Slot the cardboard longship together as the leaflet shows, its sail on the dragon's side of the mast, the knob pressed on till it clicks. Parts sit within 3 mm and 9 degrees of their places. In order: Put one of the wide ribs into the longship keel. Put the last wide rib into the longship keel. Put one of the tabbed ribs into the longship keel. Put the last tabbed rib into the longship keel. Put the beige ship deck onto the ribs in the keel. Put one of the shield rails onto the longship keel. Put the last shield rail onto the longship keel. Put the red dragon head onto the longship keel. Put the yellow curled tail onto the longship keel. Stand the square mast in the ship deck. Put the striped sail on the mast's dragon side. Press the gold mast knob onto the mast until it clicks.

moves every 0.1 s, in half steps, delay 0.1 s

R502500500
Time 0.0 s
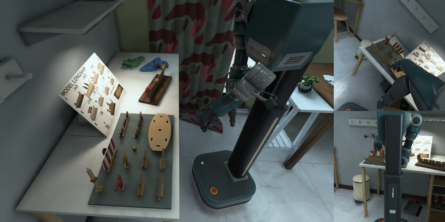C541 R550623365500600501402500480096t515488623i521606624m504606625r487607622l472604602e589624434

Re486500502
Re464502506
Re450502507
hold
Re482500502
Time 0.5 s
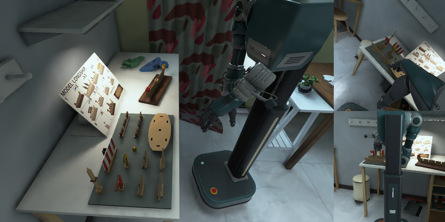C541 R550623365500600501402500480096t515488623i521606624m504606625r487607622l472604602e584624435

hold
hold
hold
B501501504
B502503512
B504506523
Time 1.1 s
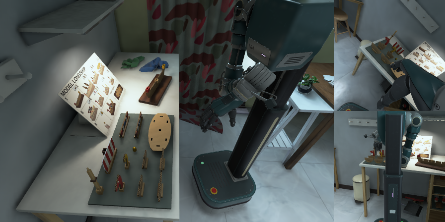C541 R550623365500600501402500480096t515488623i521606624m504606625r487607622l472604602e581624435

B505508534
B507511544
B508513553
B509516562
B510517569
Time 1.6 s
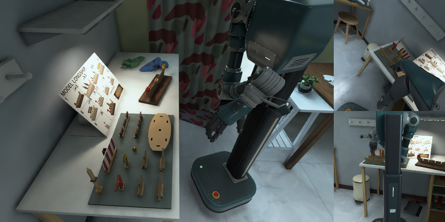C541 R556623353500600501405500467096t515488623i521606624m504606625r487607622l472604602e577624426

B510519575
R502500498 B511520579
B511521582
B512521584
B512521585
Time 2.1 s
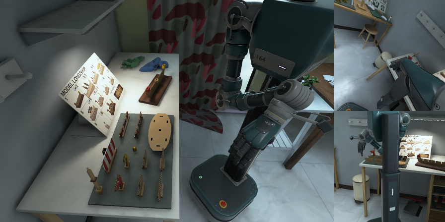C541 R572623330500600501418500443096t515488623i521606624m504606625r487607622l472604602e573624407

B512521584
B512521582
B511520578
B510518573
B509516566
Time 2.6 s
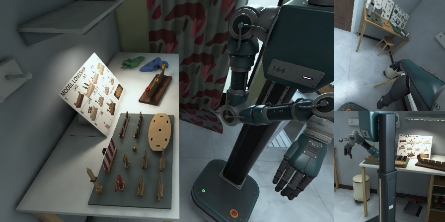C541 R595623311500600501438501422096t515488623i521606624m504606625r487607622l472604602e574624385

B509514559
B508513550
B506510541
B505508531
B503505521
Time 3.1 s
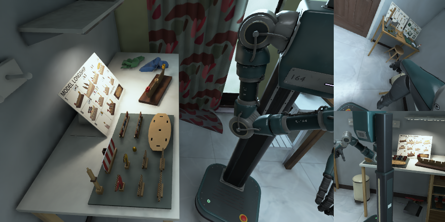C541 R615623302500600501455501411096t515488623i521606624m504606625r487607622l472604602e579624370

B502502510
hold
hold
hold
hold
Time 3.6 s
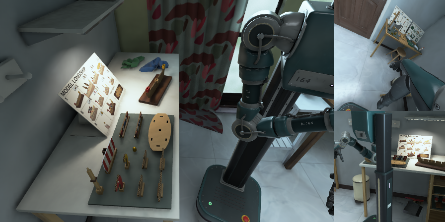C541 R618623301500600501458500409096t515488623i521606624m504606625r487607622l472604602e580624368

hold
R472502508500508500500t500504501i500496501m500496500r500496500l500497502
R442504515500514500500t500510501i500490501m500490500r500490500l500493504
R414512521500522500500t500511501i500488501m500488500r500488500l500491504
R402518525500528500500t500513500i500488500m500488500r500488500l501491504e465508562
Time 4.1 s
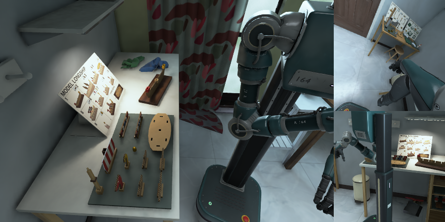C541 R610623303500600501452501412088t515495624i521597626m504599625r488599622l472599605e577625370

R394522525500532500500t500512500i500489500m500488500r500488500l501492503e485506582
R394524527500532502500t500512500i500489500m500488500r500488500l500491502e483502580
R394526527500530502500t500513500i500489500m500488500r500488500l500488501e467500566
R392526525498530502500t500512500i500489500m500488500r500488500l500487500e455498555
R392526525500532502500t500510500i500488500m500488500r500488500l500488500e455496549
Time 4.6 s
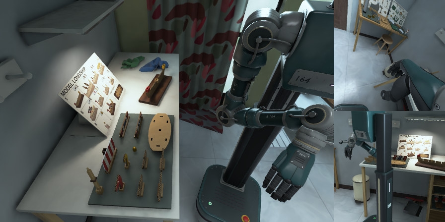C541 R583629309500600501431501428050t515514624i521579626m504580625r488580622l473582609e570626387

R394524525500532502500t500509500i500489500m500489500r500489500l500489500e457492546
R396524525500532502500t500508500i500494500m500495500r500495500l500495500e461490546
R396524525500530502500t500503500i500496500m500496500r500497500l500496500e463490544
R394524525500530500500t500499500m500499500e488490542
R394524525500532500500t500504499i500496499m500497499e506492538
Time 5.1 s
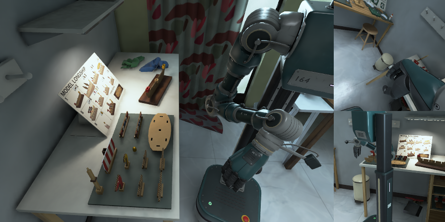C541 R555636316500600501414500450027t515526625i521567626m504568625r488568622l472570609e559624399

R396524525500532502500t500502500i500500499m500499500e502494530
R396524525500530502500i500501500e486494522
R394524525500530502500e478494516
R394524525500532502500e478494508
R396524525500532502500e480496502
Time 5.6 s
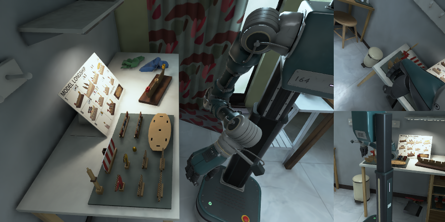C541 R527642322501600500403501475025t515527624i521566625m504566625r488567622l472569609e557622406

R396524523500530502500e478498498
R398528523500530502500e478498494
R406530523500528502500e480498490
R428532517498522502500e486500492
R452528511498516502500
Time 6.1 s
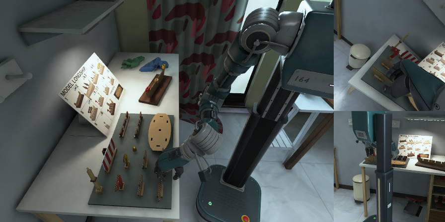C541 R501650328500600500400500501025t515527624i521566625m504566625r488567622l472569609e552622405

R478518506
R494506502
hold
hold
hold
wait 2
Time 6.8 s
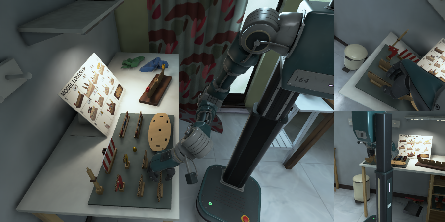C541 R496653329500600499400500506025t515527625i521566625m504566625r488567622l472569609e551622404

hold
hold
R504498502
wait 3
R500516510
R498534516502500498500
R498544516
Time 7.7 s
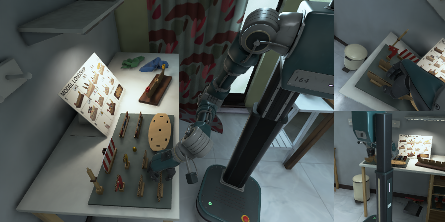C541 R496654330499600499400500506025t515527624i521566625m504566625r488567622l472569609e551622405

R500538508
R502522502
R502508500
R502500500
hold
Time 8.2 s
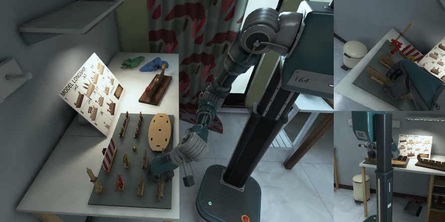C541 R496662332500600500400500506025t515527624i521566625m504566625r488567622l472569609e553622407

Rt501508500i500496500m500495500
Rt501514498i501491498m500492497
Rt502514498m500492497
Rt502515496i500492497m500492496
Rt502514496i499492497m500492496
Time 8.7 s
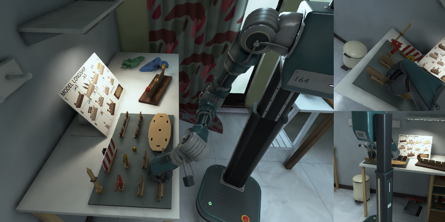C541 R496662332500600500400500506004t517540623i522559624m504559623r488567622l472569609e553622407

Rt502516494i499492497
Rt502517493
Rt502517492
Rt502517493m501493496
hold
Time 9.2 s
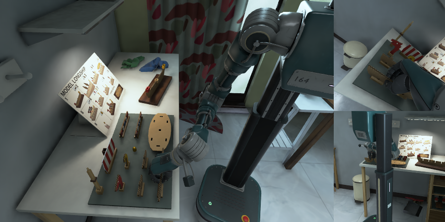C541 R496662332501600500400501506001t517542623i522558624m504558622r488567622l472569609e553622407

hold
R502472502500502500500
R502444508500506500500e490498500
R506424528498514502500e494496506
R509422554500524502500e506496514
R515436582500530500500e524494532
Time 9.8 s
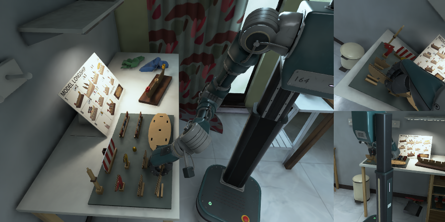C541 R496650335500600500401500513001t517543623i522559624m504557622r488567622l472569609e552621407

R517456600500532500500e537488548
R519476612500532500500e551482563
R517488616500532500500e559476567
R517494616500532500500e559470569
R517496614500532500500e543456580
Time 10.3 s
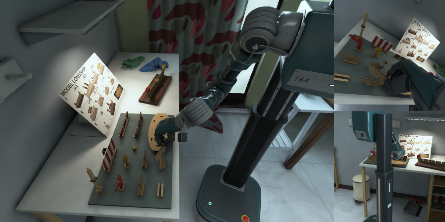C541 R500642362500600499408500540001t517543623i522559624m504557622r488567622l472569609e563618420

R519496614500530502500e531440590
R517496614502530502500e531436586
R517496612502532500500e533434576
R517496610500532500500e541430566
R515496612500532500500e555436553
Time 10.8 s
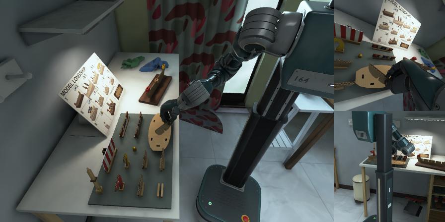C541 R504641391499600498423500563001t517543623i522559624m504557622r488567622l472569609e573603441

R513496614500530500500e566446535
R509496612500530500500e566460517
R505496612500532502500e562474503
R499496612502532502500e548478501
R497496612502532500500e532480504
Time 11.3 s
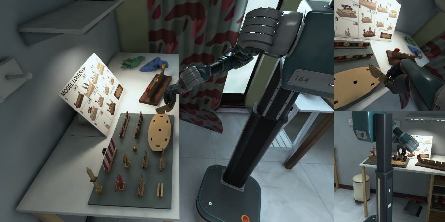C541 R506640421498600498443501582001t517543623i522559624m504557622r488567622l472569609e589590449

R493496612500530500500e518478508
R489496612500530502500e512500496
R485494612500532502500e504514490
R485496610500532500500e492530482
R485496612502532500500e480530484
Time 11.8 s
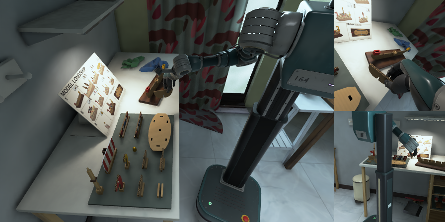C541 R503639451497600498468501595001t517543623i522559624m504557622r488567622l472569609e595588448

R485496612502530500500
R485496610500530502500
R483496610500532502500e456506511
R485496610502532500500e448506511
R483496610502530500500e440502513
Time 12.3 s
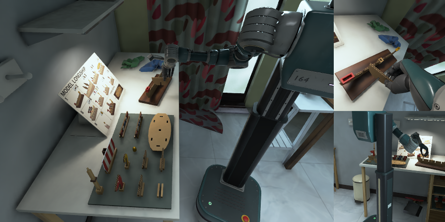C541 R498638480496600498495502600000t517543623i522559624m504557622r488567622l472569609e587592448

R483498606502530500500e434510503
R485504598500528502500e432510501
R489514574502522500500
R493516552502514500500
R498512524
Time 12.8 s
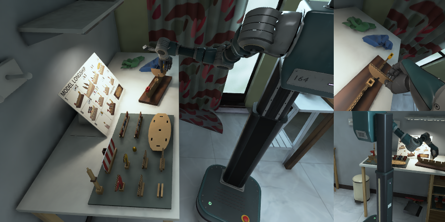C541 R495640504495600498518502598000t518543623i522559624m504557622r488567622l472569609e573593450

hold
hold
hold
R500498498
hold
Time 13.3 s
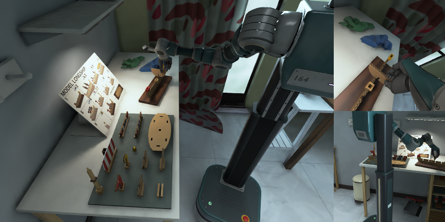C541 R494641507495600499520502598000t518543623i522559624m504557622r488567622l472569609e571593450

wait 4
R500498496
R500498494
hold
hold
hold
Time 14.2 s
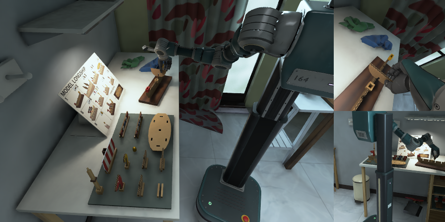C541 R494641506495600499519502598000t518543623i522559624m504557622r488567622l472569609e570593450

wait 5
R500506504502498500500
R498514510502496502500
R498512508502496502500
hold
hold
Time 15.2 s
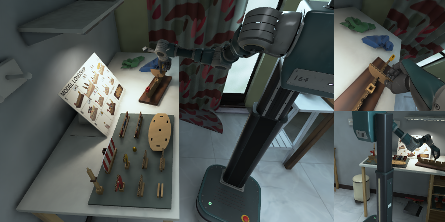C541 R494643508494600500517501598000t518543623i522559624m504557622r488567622l472569609e570593450

hold
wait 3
R502504498
R502508498
R502512498
R500514496
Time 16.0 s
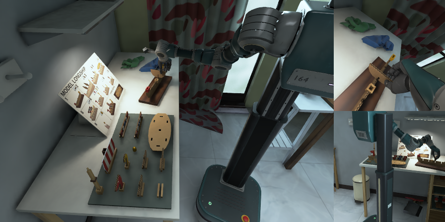C541 R494644508494600500517501598000t518543623i522559624m504557622r488567622l472569609e570594449

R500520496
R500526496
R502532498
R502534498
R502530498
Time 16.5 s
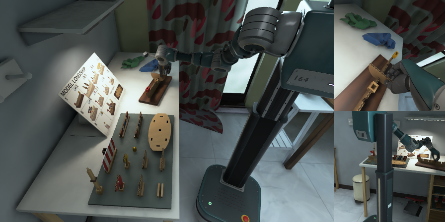C541 R494651508494600500517501598000t518543623i522559624m504557621r488567622l472569609e569596448

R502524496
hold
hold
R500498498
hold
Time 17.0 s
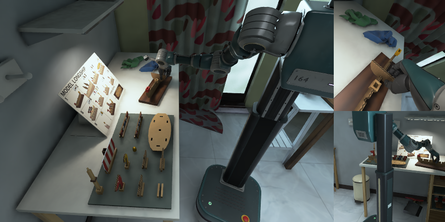C541 R494655508494600500517501598000t518543623i522559624m504557621r488567622l472569609e569597447

hold
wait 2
R502500498
R502504498500500498500
R500508498
R500508498500498496500
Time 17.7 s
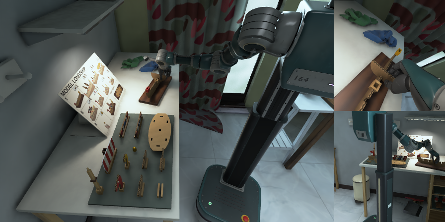C541 R494656508495600500517501599000t518542623i522559624m504557621r488567622l472569609e568597447

R500508498
R500508498
R500510496502500498500
R500510496
R500508496500500498500
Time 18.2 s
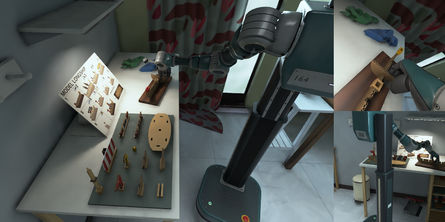C541 R494659508497600500516500599000t518543623i522559624m504557621r488567622l472569609e567598446

hold
hold
R502498498
hold
hold
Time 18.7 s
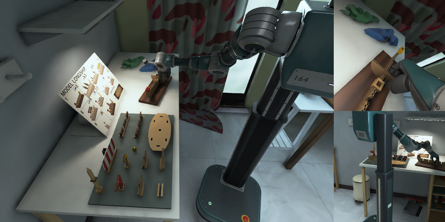C541 R494660508498600500516500599000t518543623i522559624m504557621r488567622l472569609e566598446

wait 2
Rt500508497i500496499m500497499
R502496498t500501500i500499500m500499500
R502494498t500499500i500501500m500501500r500501500l500501500
R500494496t500499500i500502500m500502500r500502500l500502500
R500492496t500499500i500502500m500503500r500503500l500503500
R500488498t500498500i500503500m500503500r500504500l500504500
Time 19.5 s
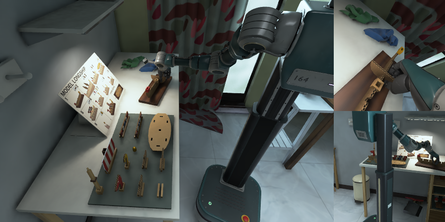C541 R494659508498600500516500599004t518540624i522561624m504558622r488568622l472570609e566598446

R502472498t499490500i500506500m500506501
R502456494500498500500t498489501i500505501m500506503r500501500l500501500
R502442476500492500500t498491501m500504503r500498500l500498500
R503438452500482500500i499499501r500496500l500497500
R501454420500474500500t498498500i499499500r500496500l500496500e546496501
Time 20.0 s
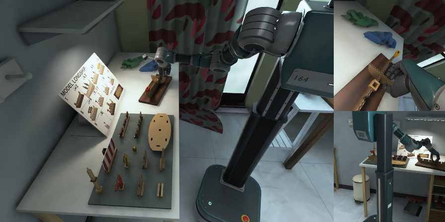C541 R494651507498600500514500599022t517530624i522567625m504566625r488571622l472573609e569596448

R503476398500466498500r500497500e550502493
R503494388500464498500t499499500e550508487
R503500384500464500500e544512483
R501504384500464500500e540510482
R501506384500462500500
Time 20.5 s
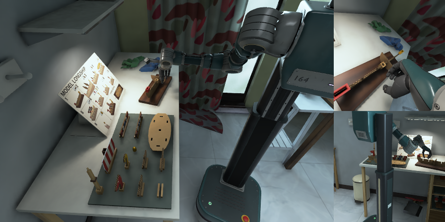C541 R494645482498600500486499599023t515528624i521566625m504566625r488567622l472569609e583597445

R501506386500462500500
R503506386498462500500
R503504386498464500500
R503504386500464500500e514504490
R501506384500464500500e508504494
